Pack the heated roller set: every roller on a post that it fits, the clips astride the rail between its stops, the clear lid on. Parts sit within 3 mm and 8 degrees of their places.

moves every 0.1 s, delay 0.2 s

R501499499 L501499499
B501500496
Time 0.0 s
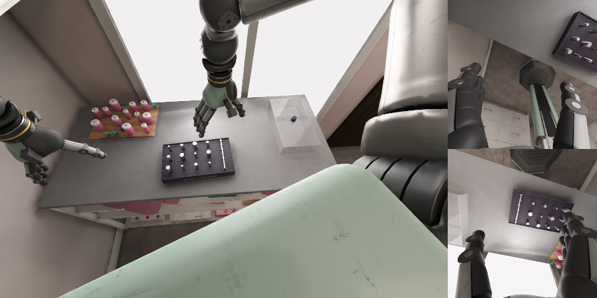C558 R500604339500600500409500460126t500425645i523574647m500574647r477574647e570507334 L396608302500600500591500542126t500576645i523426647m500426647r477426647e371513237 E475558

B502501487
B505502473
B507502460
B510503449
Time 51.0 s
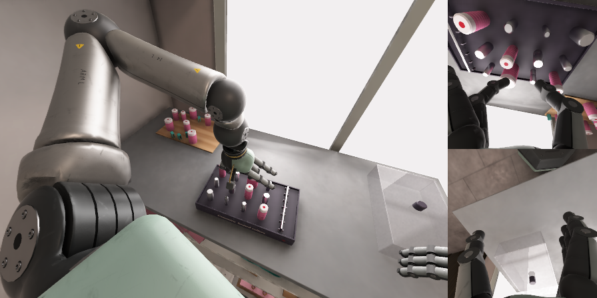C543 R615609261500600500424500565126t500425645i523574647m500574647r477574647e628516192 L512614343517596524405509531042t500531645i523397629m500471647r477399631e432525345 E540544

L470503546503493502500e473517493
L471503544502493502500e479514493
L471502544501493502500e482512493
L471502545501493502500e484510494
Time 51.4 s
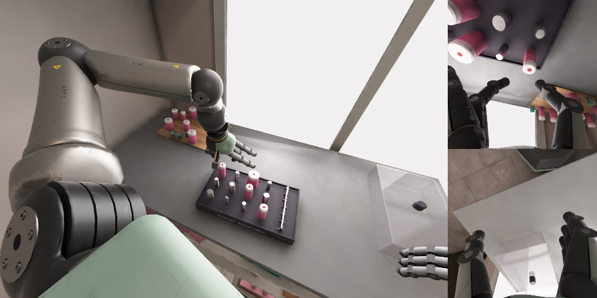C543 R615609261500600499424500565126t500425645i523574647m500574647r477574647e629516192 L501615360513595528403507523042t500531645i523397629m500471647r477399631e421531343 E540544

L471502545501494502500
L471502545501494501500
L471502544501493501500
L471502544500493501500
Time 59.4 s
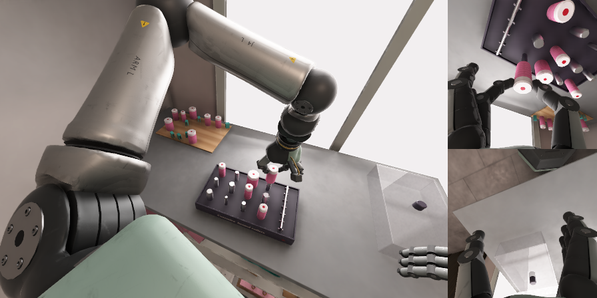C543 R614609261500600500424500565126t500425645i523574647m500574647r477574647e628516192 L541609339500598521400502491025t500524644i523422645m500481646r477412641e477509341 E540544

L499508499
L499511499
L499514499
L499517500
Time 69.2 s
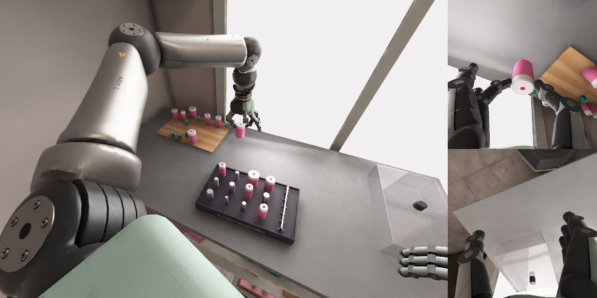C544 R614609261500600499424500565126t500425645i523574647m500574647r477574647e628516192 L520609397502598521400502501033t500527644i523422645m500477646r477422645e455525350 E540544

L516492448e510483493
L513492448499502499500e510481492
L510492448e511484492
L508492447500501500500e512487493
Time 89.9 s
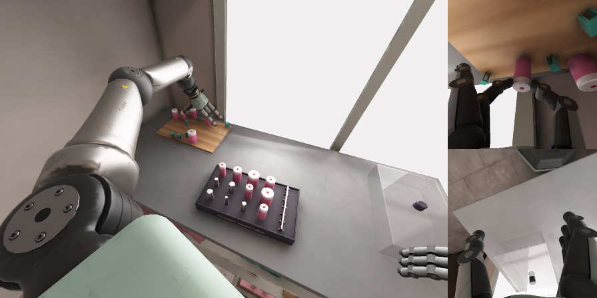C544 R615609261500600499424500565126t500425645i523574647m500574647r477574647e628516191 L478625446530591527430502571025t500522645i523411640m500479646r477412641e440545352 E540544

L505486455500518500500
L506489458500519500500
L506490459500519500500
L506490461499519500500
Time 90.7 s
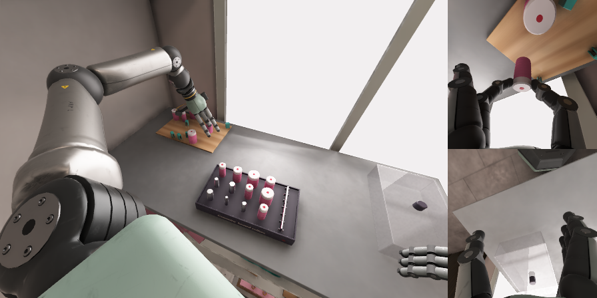C544 R615609261500600499424500565126t500425645i523574647m500574647r477574647e629516192 L483616414539592510471501596025t500522645i523411640m500479646r477412641e417543343 E540544

L505491464499519500500
L505490465499519500500
L505491465499519500500
L506491464500519500500
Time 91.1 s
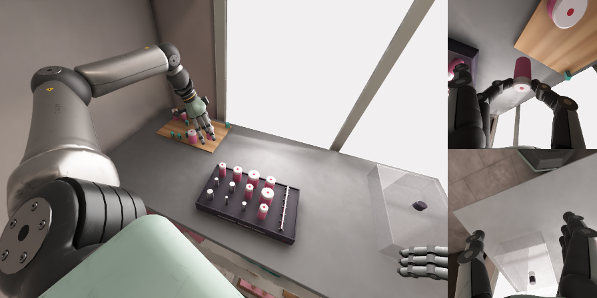C543 R615609261500600499424500565126t500425645i523574647m500574647r477574647e629516192 L486612398540591499499502600025t500522645i523411640m500479646r477412641e412543340 E540544

L505491464500519500500
L505491465500519500500
L506491464499519500500
L506491463499518500500
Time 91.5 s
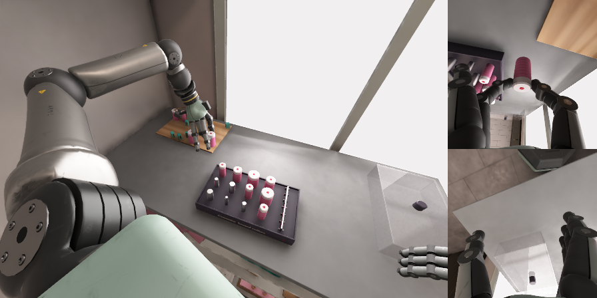C543 R615609261500600499424500565126t500425645i523574647m500574647r477574647e629516192 L488608381538592486531501595025t500522645i523411640m500479646r477412641e409543338 E540544

L506491462500518500500e502490499
L506490461500519500500e502487499
L506489460500519500500e504487500
L506494458499519500500e504490501
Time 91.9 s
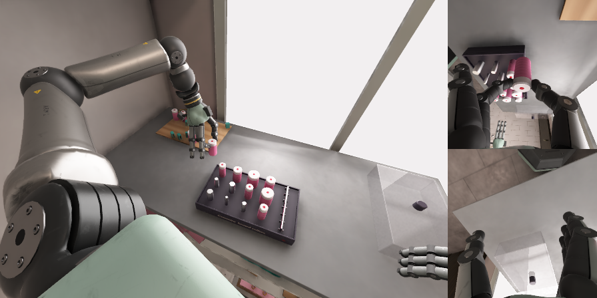C544 R615609261500600499424500565126t500425645i523574647m500574647r477574647e629516192 L490605365533592476556502583025t500522645i523411640m500479646r477412641e409540337 E540544

L507499455499519500500
L506507462500516500500
L504516476500512500500
L502516488499507500500
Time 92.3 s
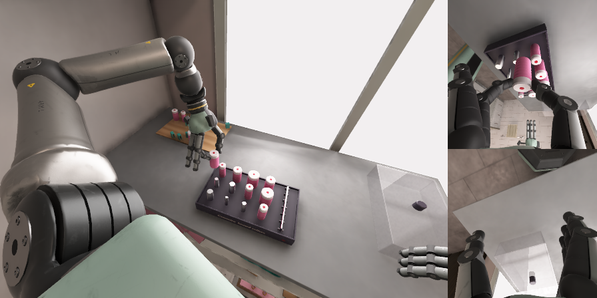C543 R615609261500600499424500565126t500425645i523574647m500574647r477574647e629516192 L493603349525591469575502566025t500522645i523411640m500479646r477412641e410538337 E540544

hold
hold
L499499499
hold
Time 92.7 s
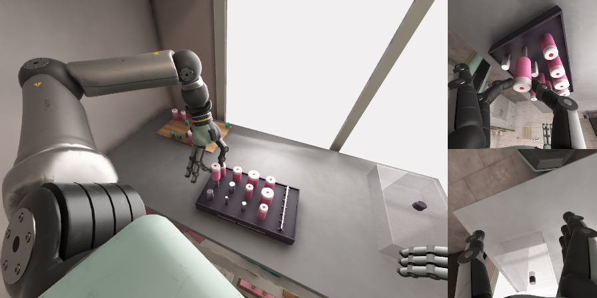C543 R615609261500600499424500565126t500425645i523574647m500574647r477574647e628516192 L494609343521591465582503557025t500522645i523411640m500479646r477412641e411538338 E540544

hold
hold
L500500500
hold
hold
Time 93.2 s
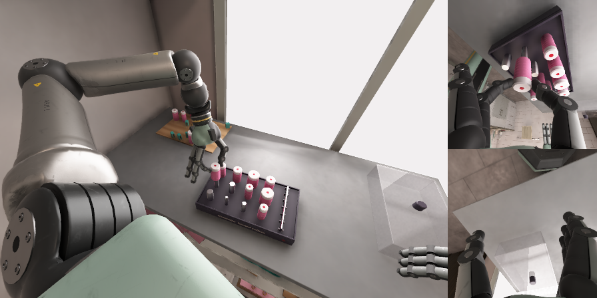C543 R615609261500600499424500565126t500425645i523574647m500574647r477574647e629516192 L494609343521591465582502557025t500522645i523411640m500479646r477412641e411539338 E540544

hold
L501502499501500500500
L502504499
L501506499
L500508499
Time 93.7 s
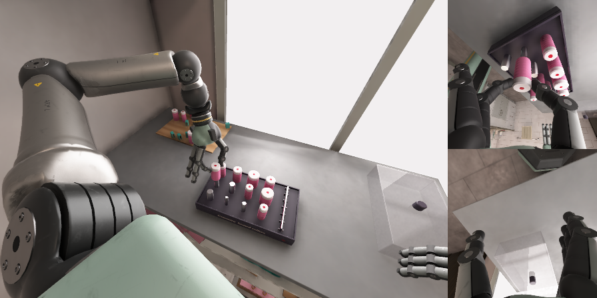C543 R615609261500600499424500565126t500425645i523574647m500574647r477574647e629516192 L494610343522591466582502557025t500522645i523411640m500479646r477412641e411539339 E540544

L500511499
L499514499
L499517499
L500518499
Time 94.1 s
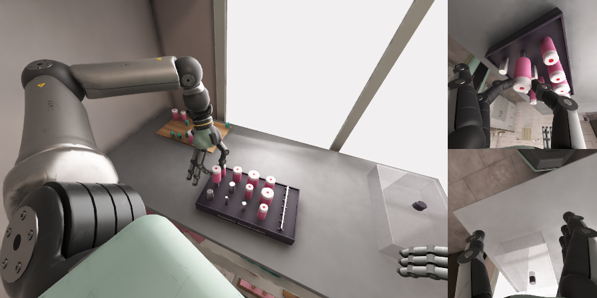C543 R615609261500600499424500565126t500425645i523574647m500574647r477574647e629516192 L494613343521592466582502557025t500522645i523411640m500479646r477412641e411540339 E540544

L500515499
L500509499t500484494m500523491r500501500
L500505499t500495499m500508498r500501500
L500502499t500501500m500500501r500499500
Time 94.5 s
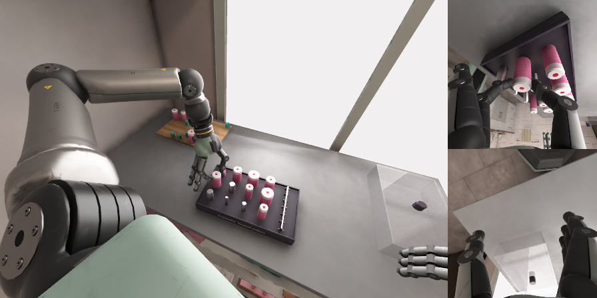C543 R615609261500600499424500565126t500425645i523574647m500574647r477574647e629516192 L494622343521592466582502557025t500522645i523411640m500479646r477412641e412542340 E540544

L500501499m500499500
Lt500501500
Lt500501500m500500499
Lt500503500m500498500
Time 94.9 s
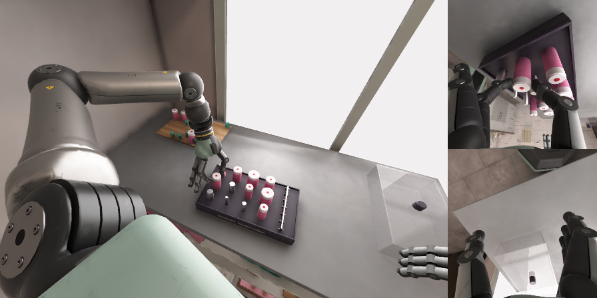C543 R615609261500600499424500565126t500425645i523574647m500574647r477574647e629516192 L494623343521592466582502557028t500523645i523411640m500477647r477412640e412542340 E540544

Lt500506500i500496497m500495500r500496497
Lt500506500i500491493m500495500r500492494
Lt500504500m500497500r500492494
L500497499i500493495r500490493
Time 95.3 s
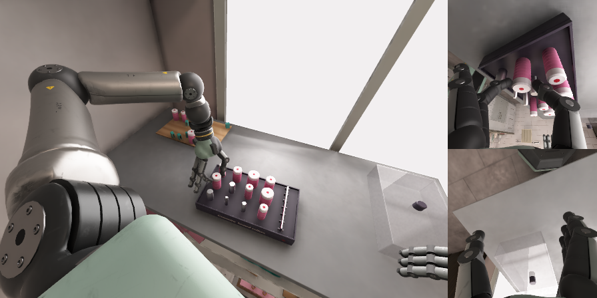C543 R615609261500600499424500565126t500425645i523574647m500574647r477574647e629516192 L494623343521592466582502557035t500527645i523410639m500474646r477411640e412542340 E540544

L500490499r500492494
L499484501501500500500i500496497r500494495
L496483507506500501500i500495496r500497497
L492486514511500502500t500502500i500495495m500499500e499494497
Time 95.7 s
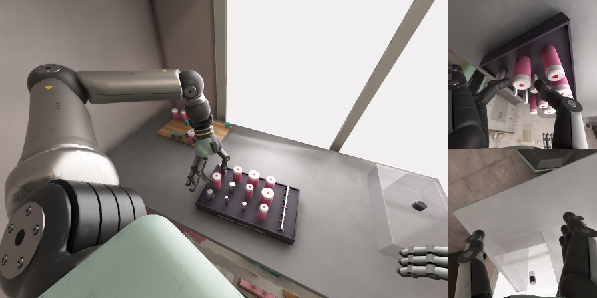C543 R615609261500600499424500565126t500425645i523574647m500574647r477574647e629516192 L494620344521592467582502557040t500529645i523403634m500472646r477399631e411541339 E540544

L489491518514500504500e496493497
L488495520516499504500i500497497
L487498522517499505500i500496496m500499500
L486499524518500505500i500496496
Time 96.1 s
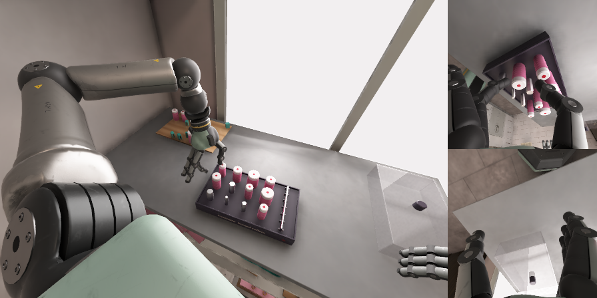C543 R615609261500600499424500565126t500425645i523574647m500574647r477574647e628516192 L490616352517597485582494557042t500531645i523402633m500471646r477398629e409540338 E540544

L486500526518500505500
L484501529517500505500
L481501535517500505500e497498497
L478501539516500505500e495499496
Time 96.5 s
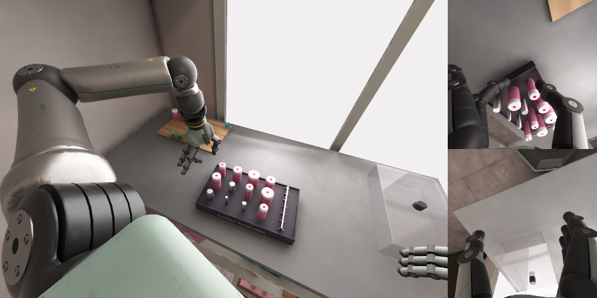C543 R615609261500600499424500565126t500425645i523574647m500574647r477574647e629516192 L485616362511599508582486555042t500531645i523402633m500471646r477398629e408541337 E540544

L476500543513500505500i500496496
L475501544509501505500
L476500545505502504500
L476500546503502503500
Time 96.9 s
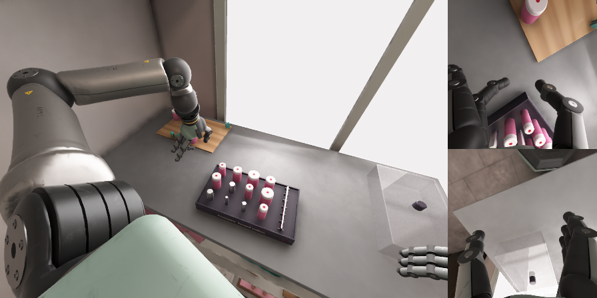C543 R615609261500600499424500565126t500425645i523574647m500574647r477574647e629516192 L474617383503596529584482551043t500531645i523402633m500471646r477398629e405543335 E540544

L475500546502501502500i500494494e505502504
L475501546501501502500e508499506
L476501546501502502500e513494509
L476500547501502503500i500496496e516494511
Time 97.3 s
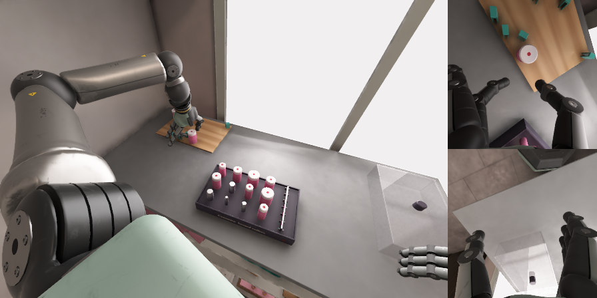C543 R615609261500600499424500565126t500425645i523574647m500574647r477574647e629516192 L463617403501595530586484548043t500531645i523401633m500471646r477398629e407543336 E540544

L475500546500502503500e521495514
L476501545500502503500
L478500545501501504500
L477499546503501506500
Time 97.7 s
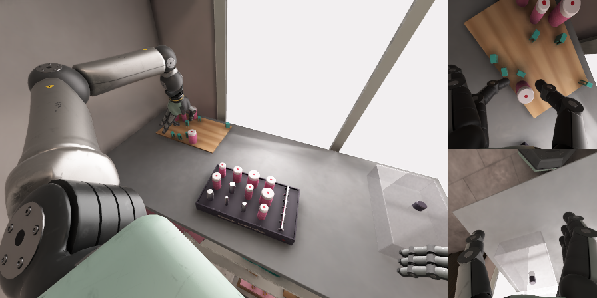C543 R615609261500600499424500565126t500425645i523574647m500574647r477574647e629516192 L453618421498595530588487546043t500531645i523401633m500471646r477398629e412541340 E540544

L477500544505501508500i500496496
L477501545507500509500e540509518
L478501544509500511500e540515516
L479503540510500511500
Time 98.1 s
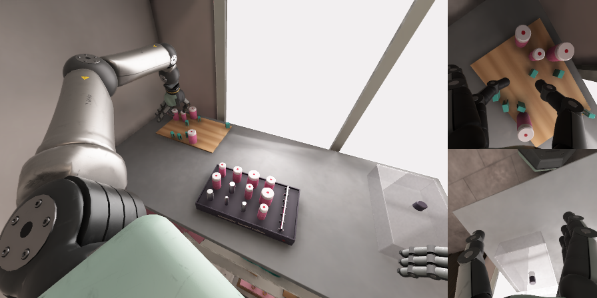C544 R615609261500600499424500565126t500425645i523574647m500574647r477574647e629516192 L441618445488593535590495544043t500531645i523402633m500471646r477398629e431540349 E540544

L485501532509500509500i500496496
L489500522507500506500
L495499510504500503500
hold
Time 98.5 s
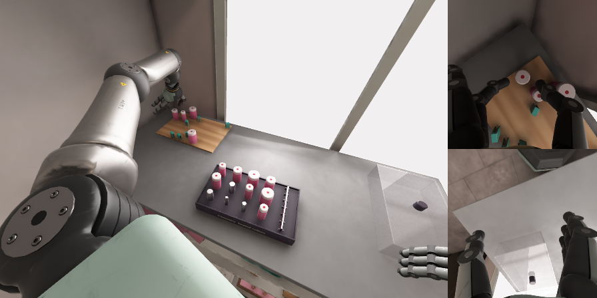C544 R615609261500600499424500565126t500425645i523574647m500574647r477574647e628516191 L433619459476586545590502544043t500531645i523402633m500471646r477398629e444546353 E540544

Li500496496
Li500494494
hold
hold
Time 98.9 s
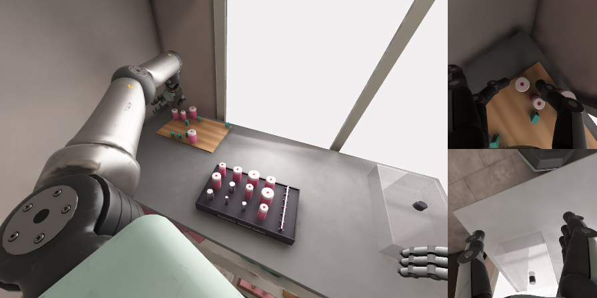C544 R615609261500600499424500565126t500425645i523574647m500574647r477574647e629516192 L433619460476585547590502544043t500531645i523402633m500471646r477398629e445547353 E540544

L501498497i500496496
L501497496
hold
hold
hold
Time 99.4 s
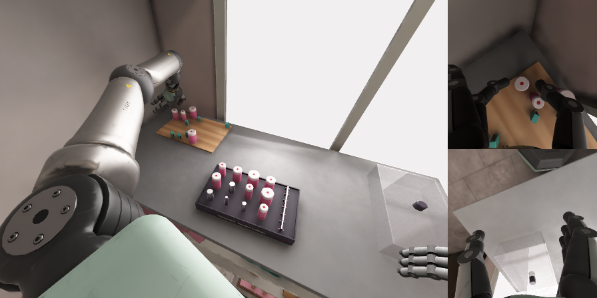C544 R615609261500600499424500565126t500425645i523574647m500574647r477574647e628516192 L433619460476585547590502544043t500531645i523401633m500471646r477398629e444546353 E540544

L499506497i500496496
L499513497
L499517497
L500516498t500498500m500501500
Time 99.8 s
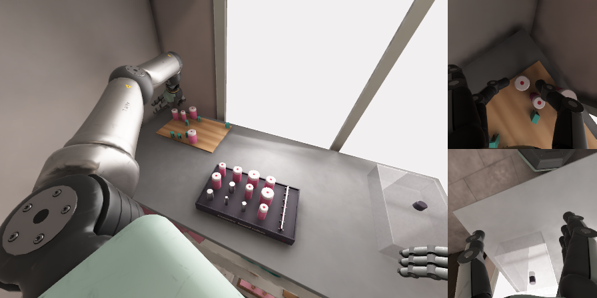C544 R615609261500600499424500565126t500425645i523574647m500574647r477574647e628516192 L433621460475585546590502544043t500531645i523402633m500471646r477398629e444547353 E540544

L500512498t500495500m500505500
L500506498
L500502498t500495500m500505500
Lt500495500m500505500
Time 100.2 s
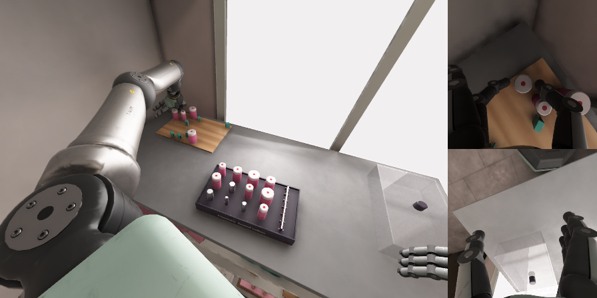C544 R615609261500600499424500565126t500425645i523574647m500574647r477574647e628516192 L433628460476585547590502544036t500528645i523402633m500474646r477398629e444551353 E540544

Lt500495500m500505500
Lt500495500m500505500
Lt500497499m500505499
Lt500489496i500498498m500517494r500504504
L500497497t500482493i500501501m500528488r500506505
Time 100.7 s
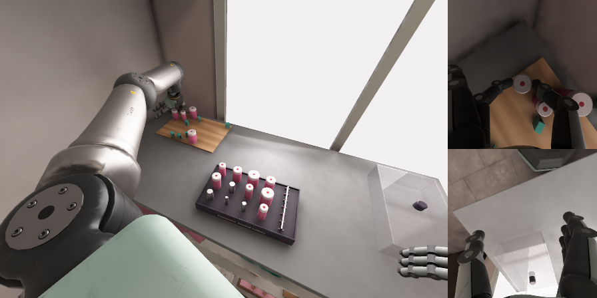C544 R615609261500600499424500565126t500425645i523574647m500574647r477574647e628516192 L433628460476585547590502544029t500524645i523402633m500477647r477398629e445551353 E540544

L500489498t500479491i500504503m500531485r500506505
L501477498t500479492i500505504m500531486r500506505
L506462496i500506504r500506505
L513453492t500485495i500506504m500523491r500507505
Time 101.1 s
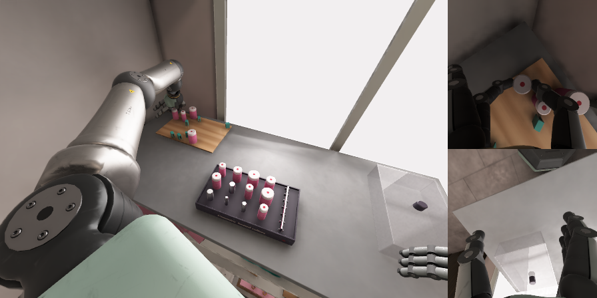C544 R615609261500600499424500565126t500425645i523574647m500574647r477574647e629516191 L433626460476585547590502544025t500522644i523405636m500479646r477403634e444550353 E540544

L526457487t500491498m500515496r500507505
L538466482t500490497i500505503m500516494
L546478479t500488496i500505503m500520493r500504503e501491498
L550488477t500489497i500505503m500517494e506495500
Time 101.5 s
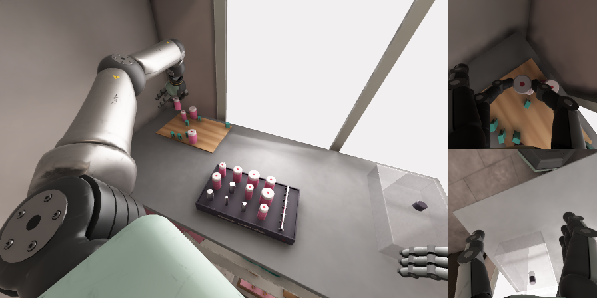C544 R615609261500600499424500565126t500425645i523574647m500574647r477574647e629516192 L441608456476585547590502544026t500523645i523411640m500479647r477410639e441540352 E540544

L550495476t500487496i500504502m500520493r500501501e511493500
L551497475t500489497m500517494r500499499e516492501
L551498473t500490497i500503501m500515495r500499499e519494502
L549499471i500503501e520495502
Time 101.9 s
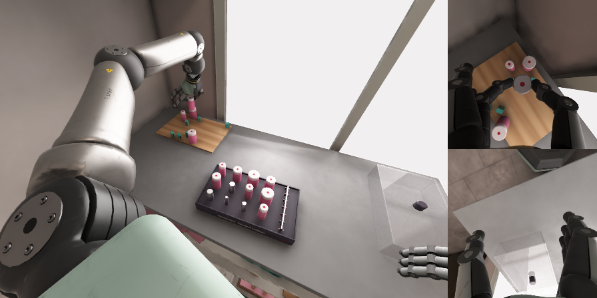C544 R615609261500600499424500565126t500425645i523574647m500574647r477574647e628516192 L466604446475585547590502544026t500523645i523417643m500479646r477413641e443535351 E540544

L548499469i500503501e522494502
L547498468t500489497i500504501m500517494e522492500
L545498466i500503501e524486498
L542498464t500490497m500515495r500495497e523486497
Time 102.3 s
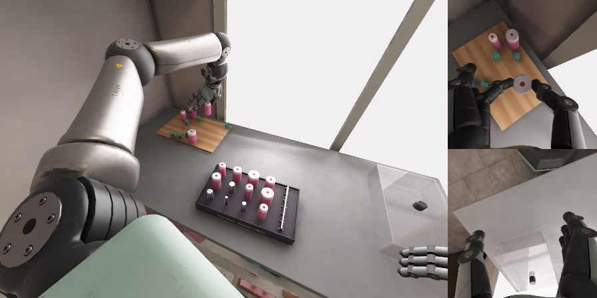C544 R615609261500600499424500565126t500425645i523574647m500574647r477574647e628516192 L487604433475585547590502544026t500523645i523421644m500479646r477416643e451532352 E540544

L540498460t500488496m500518493e525484496
L537498457t500486495m500521492e525481494
L533498454t500488496m500518493e524478492
L530499452t500486495m500521492e525475489
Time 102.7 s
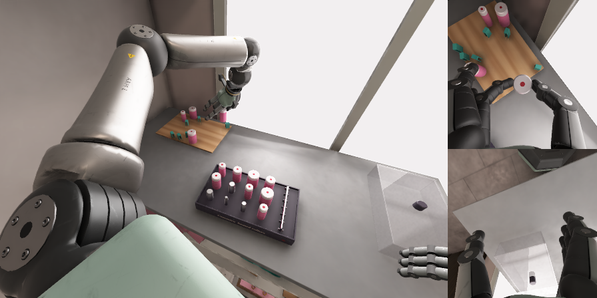C544 R614609261500600499424500565126t500425645i523574647m500574647r477574647e628516192 L502603419475585547590502544026t500523645i523423645m500479646r477413641e458527351 E540544

L525499450t500484494m500524490e523476488
L521498448t500482493m500527488e522475486
L517498446t500480492m500530486e522473483
L513499445t500479492m500531485e522474481
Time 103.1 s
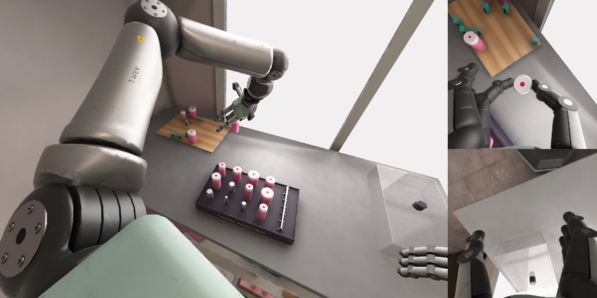C543 R614609261500600499424500565126t500425645i523574647m500574647r477574647e628516192 L515603398475584548590502544026t500523645i523423645m500479646r477411640e467516346 E540544

L509499444e520476480
L506499445t500480492e519476479
L503499444e517481481
L501499443e517482480
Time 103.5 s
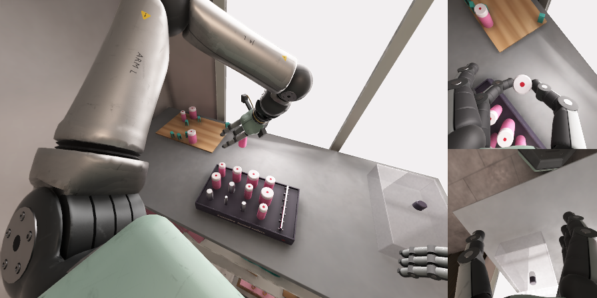C543 R614609261500600499424500565126t500425645i523574647m500574647r477574647e628516192 L520603375475584548590501544025t500522644i523423645m500479646r477411640e476504338 E540544

L499499443e518482478
L497498444e517485480
L496499444e518485477
L495500443e520484472
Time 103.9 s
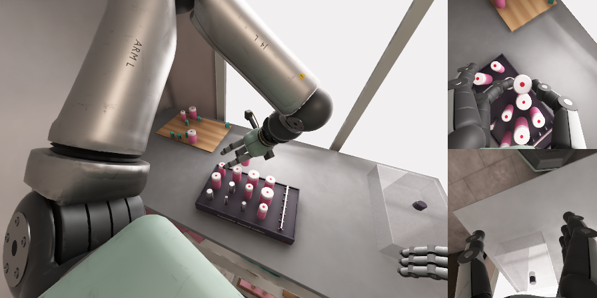C543 R614609261500600499424500565126t500425645i523574647m500574647r477574647e628516192 L520602348475584548590501544025t500522644i523423645m500479646r477411640e485494327 E540544

L494502444e521489475
L494506448e523497482
L496512461e523505490
L497516476e521510496
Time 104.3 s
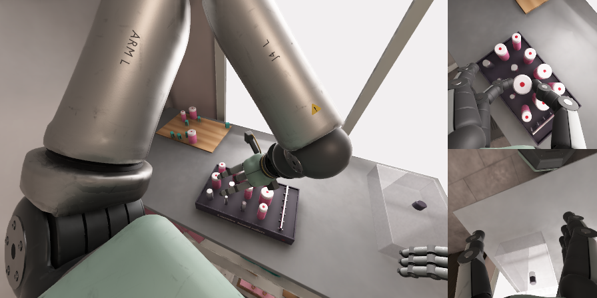C543 R615609261500600500424500565126t500425645i523574647m500574647r477574647e628516193 L518604324475584549590501544025t500522644i523423645m500479646r477411640e494489316 E540544

L498511490t500482494m500528488
L499504497499500500500t500489496i500501501m500519493r500501500
Lt500491497m500515495
hold
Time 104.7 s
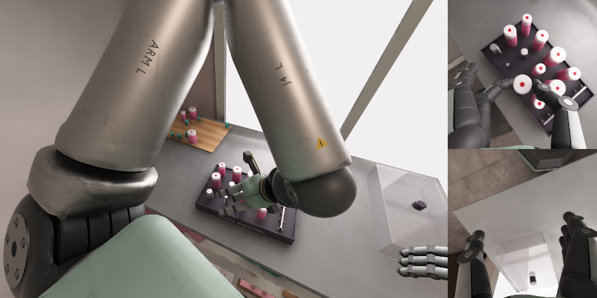C543 R614609261500600499424500565126t500425645i523574647m500574647r477574647e628516192 L517609318475584548590501544025t500522645i523423645m500479646r477412641e500491314 E540544

Lr500503502
Li500499500r500505503
hold
L498500501r500502501
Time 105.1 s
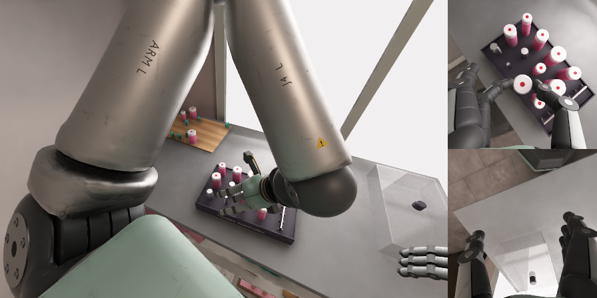C543 R615609261500600500424500565126t500425645i523574647m500574647r477574647e628516192 L517609318475584548590502544026t500523645i523423646m500479646r477414642e500491315 E540544

L498500502
L498500501i500499499r500501500
hold
hold
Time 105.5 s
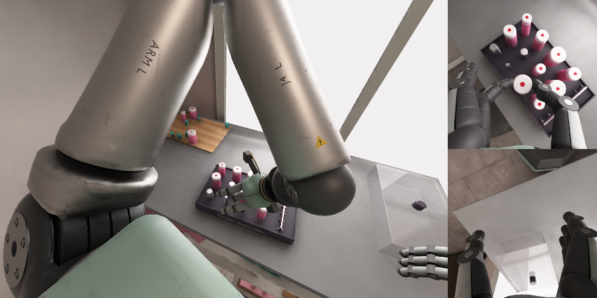C543 R615609261500600500424500565126t500425645i523574647m500574647r477574647e628516192 L517609318475584548590502544026t500523645i523422645m500479646r477418643e500491315 E540544

L500500500498500498500i500501500r500503501
L500501501496500497500
L499501502495500496500r500503501
L498502501495500496500
L498504500
